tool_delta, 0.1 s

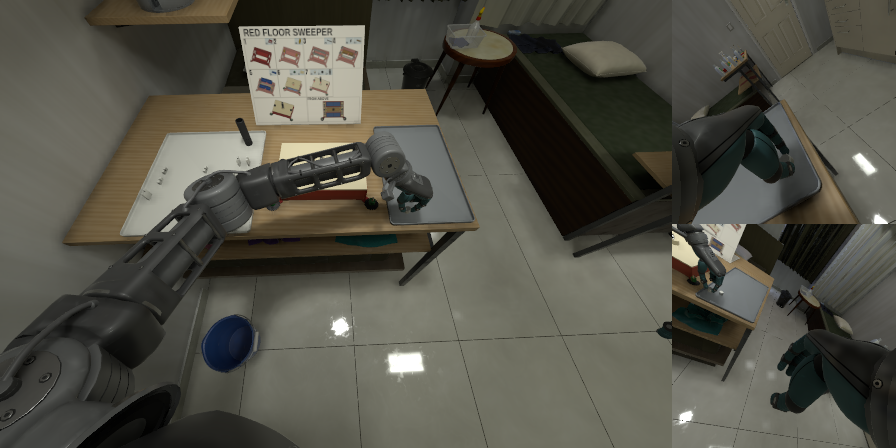R 499 367 -10, 0 100 0, 20 0 98, 36, tips 15 21 124, 24 72 126, 6 72 125, -10 41 66. L 209 542 346, 1 100 0, -100 1 -3, 5, tips 15 -32 124, 16 -60 126, 6 -44 66, -10 -41 59. Base. Head 29 61. Camera 1444, 0 88 48, 100 0 0

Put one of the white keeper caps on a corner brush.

R501500500500500500501t500499500i500500500m500501500r500500500 L476540486500500500495t501494499i501506498m500500500r500500500 B500500500
